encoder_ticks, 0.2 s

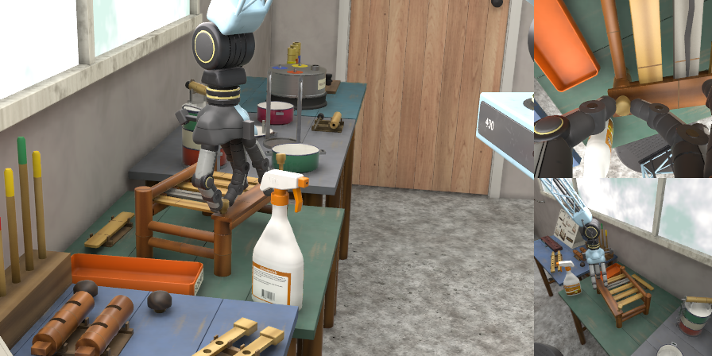R joints -2 43 -28 116 39 31 78, 603 -207 151, -1 0 -100, -68 -74 1, 14, tips 0 -20 175, 30 98 175, 0 17 177, -30 99 175. Torso joints 469. Camera 699 1229 654, -12 -94 -31, -99 11 3
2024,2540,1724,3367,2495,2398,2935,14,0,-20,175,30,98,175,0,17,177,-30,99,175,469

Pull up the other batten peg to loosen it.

2071,2522,1783,3369,2428,2374,2755,0,0,-1,167,30,95,176,0,-11,163,-30,97,176,469
